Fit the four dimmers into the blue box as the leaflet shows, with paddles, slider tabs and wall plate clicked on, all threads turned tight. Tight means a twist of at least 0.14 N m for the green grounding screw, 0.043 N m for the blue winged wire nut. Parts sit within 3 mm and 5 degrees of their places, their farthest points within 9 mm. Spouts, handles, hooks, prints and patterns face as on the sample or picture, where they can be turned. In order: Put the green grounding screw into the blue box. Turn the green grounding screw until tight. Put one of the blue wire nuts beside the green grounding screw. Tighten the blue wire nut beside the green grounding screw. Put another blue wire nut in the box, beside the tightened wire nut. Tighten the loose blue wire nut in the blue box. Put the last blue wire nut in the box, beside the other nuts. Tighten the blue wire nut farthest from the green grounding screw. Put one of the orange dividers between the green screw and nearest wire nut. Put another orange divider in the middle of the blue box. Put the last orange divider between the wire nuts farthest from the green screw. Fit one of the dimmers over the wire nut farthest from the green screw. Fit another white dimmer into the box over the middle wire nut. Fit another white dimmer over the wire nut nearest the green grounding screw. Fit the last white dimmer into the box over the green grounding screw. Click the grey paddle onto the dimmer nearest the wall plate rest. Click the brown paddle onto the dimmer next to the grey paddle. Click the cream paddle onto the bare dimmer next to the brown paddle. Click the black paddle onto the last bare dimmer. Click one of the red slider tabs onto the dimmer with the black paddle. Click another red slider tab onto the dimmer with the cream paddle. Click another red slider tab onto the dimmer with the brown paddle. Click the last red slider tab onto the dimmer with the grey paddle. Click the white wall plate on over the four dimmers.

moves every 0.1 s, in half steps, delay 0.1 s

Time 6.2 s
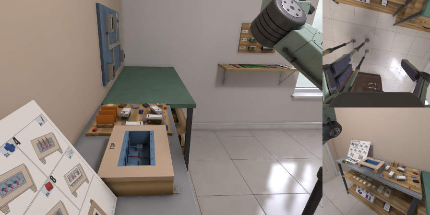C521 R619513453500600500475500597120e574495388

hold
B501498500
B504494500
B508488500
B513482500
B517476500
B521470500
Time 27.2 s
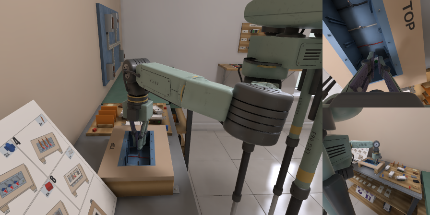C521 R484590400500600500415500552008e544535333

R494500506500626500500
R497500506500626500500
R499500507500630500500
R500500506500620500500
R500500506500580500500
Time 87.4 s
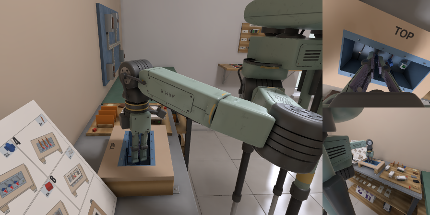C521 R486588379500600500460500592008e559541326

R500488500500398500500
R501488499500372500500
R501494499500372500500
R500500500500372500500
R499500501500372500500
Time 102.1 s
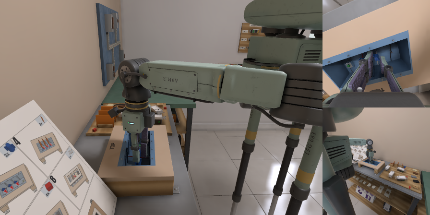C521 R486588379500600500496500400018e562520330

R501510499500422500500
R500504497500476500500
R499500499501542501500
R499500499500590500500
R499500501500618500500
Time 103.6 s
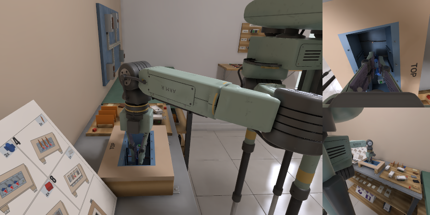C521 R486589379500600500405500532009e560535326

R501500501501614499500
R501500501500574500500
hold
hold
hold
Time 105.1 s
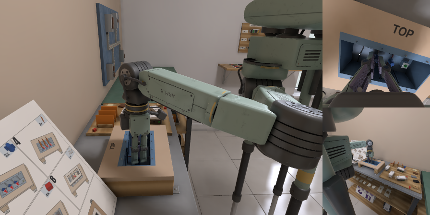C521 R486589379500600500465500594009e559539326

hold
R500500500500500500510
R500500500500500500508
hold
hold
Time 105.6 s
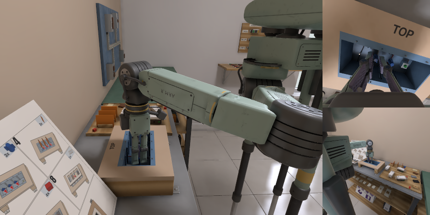C521 R486589379500600500465500594017e559539326

R500490500
R500470500
R499448501
R500432503500496500500e503442509
R491434517500488500500e493422518
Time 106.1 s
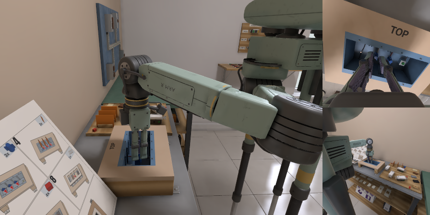C521 R486582379500600500465500594017e559533327

R474444545500472500500
R458456577500458500500
R446468601500444500500
R440476616500436500500
R436482620501430501500
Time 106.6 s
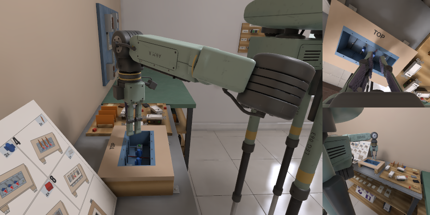C521 R477570395500600499436501577017e542518339

R433486623501426501500e398484578
R436490620501426501500e402496583
R437494618501426501500e409496590
R434496621501424501500e412508596
R436500623501426501500e419512603
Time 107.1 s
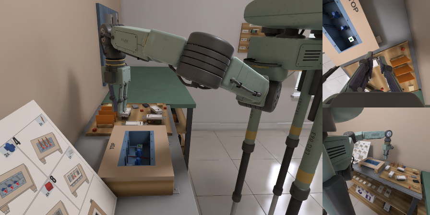C521 R462567423501600500404501529017e522514356

R436506620501426501500
R434506621500426503500
R434510618500430503500
R437518616500436503500
R441530606500446503500
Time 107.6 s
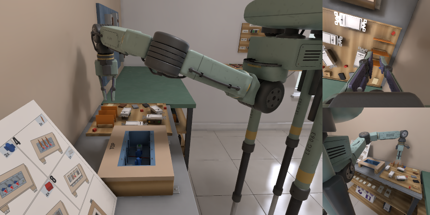C521 R446567454501600500406501466017e504515386

R456536580500462503500
R473540546500480503500
R489536514
R496524499
R499512499
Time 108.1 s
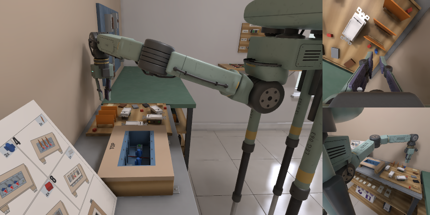C521 R437576472500600499420500440017e498521406

hold
hold
hold
hold
hold
R499518499501504499500
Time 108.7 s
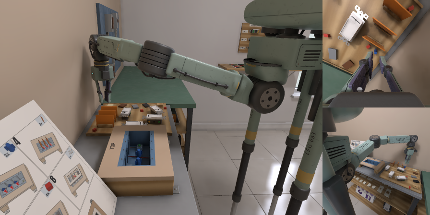C521 R437577472500600500420500441017e498522405

R499536499501506499500
R500552497
R500554500
R501546501
R500528500
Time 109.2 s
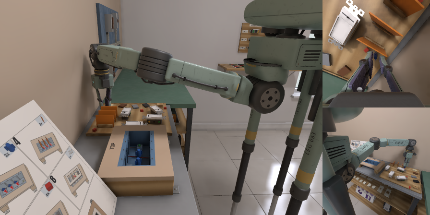C521 R437588471500600500418500443017e497527404

R500512500
hold
hold
R500500500500500500491
hold
hold
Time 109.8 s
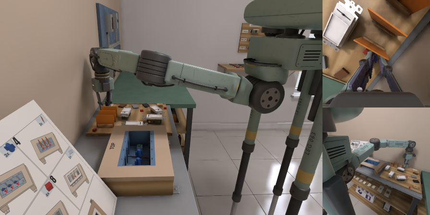C521 R437590471500600500418500443017e497528404

hold
hold
hold
R500478500
R500452500
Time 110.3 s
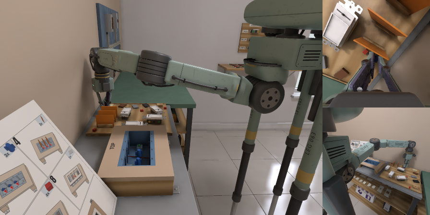C521 R437590471500600500418500443009e497527404

R501426501
R503418497500496500500
R511428477500480500500
R523442449500460500500
R539458417500440500500
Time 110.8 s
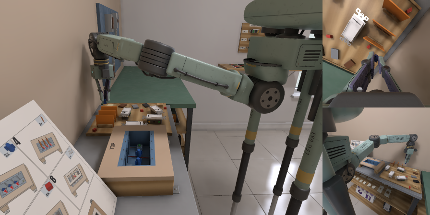C521 R438572469500600501423500436009e500518400

R552464393499422499500e539470386
R557474382499412499500e545488377
R559480375500406497500e553498374
R560484373500402497500e564494380
R562486375500400497500e567506386
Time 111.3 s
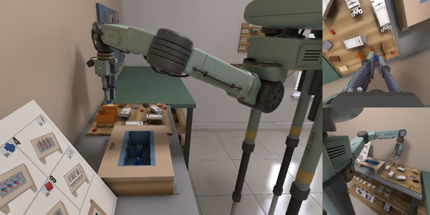C521 R450565444499600500476500403009e509513376

R562490375499398499500e579498394
R560494373500398497500e584504400
R560496376500400497500e588506410
R562498375500398497500e598500417
R562502372499400499500e609488429
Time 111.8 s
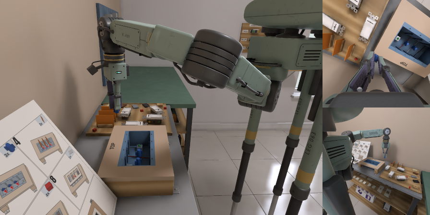C521 R467562410499600500566501425009e534514345

R560504373499402499500e608502433
R560510376501408499500e601522440
R559516377501412499500e606518448
R555524387500424497500e599508464
R547532403499438499500e586508474
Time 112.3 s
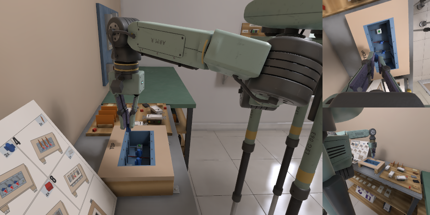C521 R482565378499600501600501497009e562516331

R529538438499464499500
R513538470
R504528493
R501514499
R500504500
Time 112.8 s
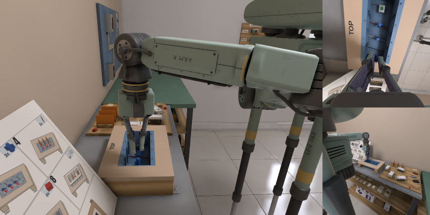C521 R488572367500600500598500519009e569518329

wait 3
R500500500
hold
hold
R500516500
R500534500
R500554500
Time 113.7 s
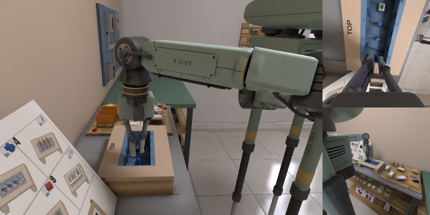C521 R488575367500600500598500519009e569519328

R500562500
R500554500
R500536500
R500516500
hold
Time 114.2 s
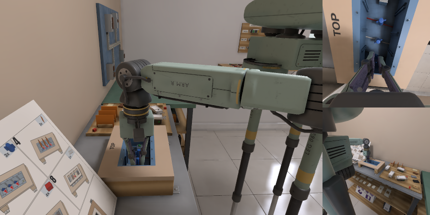C521 R488587367500600500598500519009e568524327

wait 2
R500504500
R500508500
hold
R500504500500508500500
R500504500500550500500
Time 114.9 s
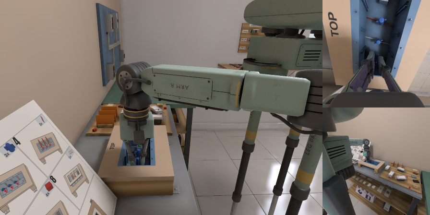C521 R487588367500600500598500519009e568525327

R500504500500596500500
R500502500500622500500e497538491
R499502499500630500500
R499502499500630500500
R499502499500630500500
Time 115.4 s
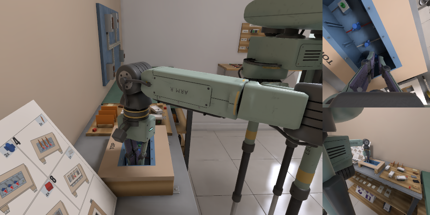C521 R487588367500600500584500446009e568531325

R499502499500628500500
R499502499500632500500
R499502501500628500500
R499502501500630500500
R499502501500630500500e494532497
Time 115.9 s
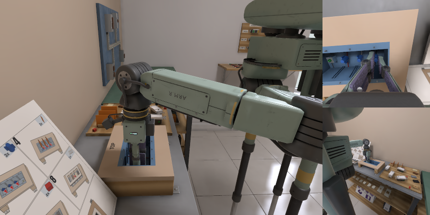C521 R487588367500600500488500401009e567536325

R499502501500632500500
R499502501500628500500
R499502501500620500500e501484501
R499502501500580500500
R500502500500536500500
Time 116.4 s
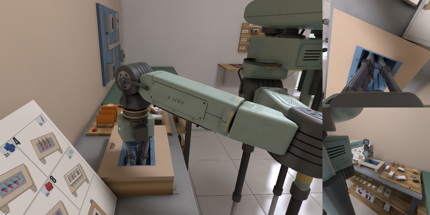C521 R487588367500600500403500475009e566539325

hold
hold
R500496500500450500510
R501490501500400500500
R501488501500376500500
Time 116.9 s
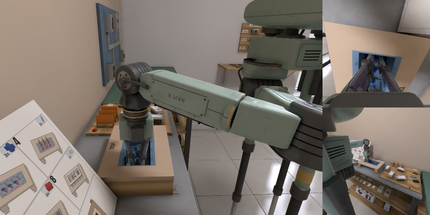C521 R487588367500600500408500461011e566537325

R500494500500372500500
R500500497500372500500
R499500499501370501500
R500498500500372500500
R500498500500372500500
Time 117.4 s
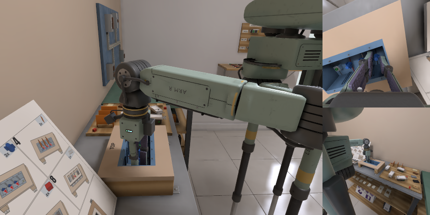C521 R487587367500600500496500400019e568529326

R500500500500372500500
R501500499500370500500
R500500500500374500500
R500502500500372500500
R500506500500374500500e501494501
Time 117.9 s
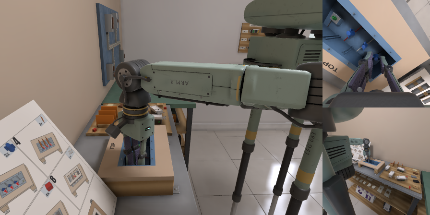C521 R487587367500600500588500453019e569519328

R500512500500388500494e503512494
R500510500500470500500e500524492
R503504500500564500491e500528492
R503500500500616500500
R500500500500626500500
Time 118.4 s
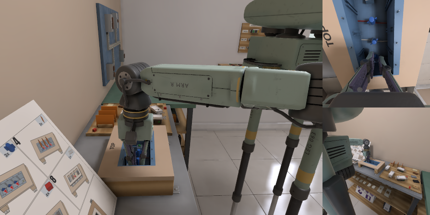C521 R487588367500600500599500486011e569523327

R500500500500630500500
R500500500500628500500
R500500500500628500500
R500500500500628500500
R500500500500626500500
